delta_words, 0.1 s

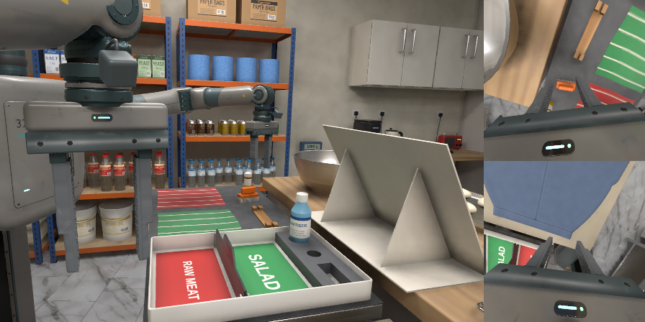R -145 171 338, 0 100 1, -91 0 -42, 61. L 75 236 1177, 0 100 -1, -71 -1 -70, 58. Base. Camera 387, 0 18 98, 100 -3 0

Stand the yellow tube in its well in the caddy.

R right 0 L left 16 down 10 away 70 tipaway 1 B500500500
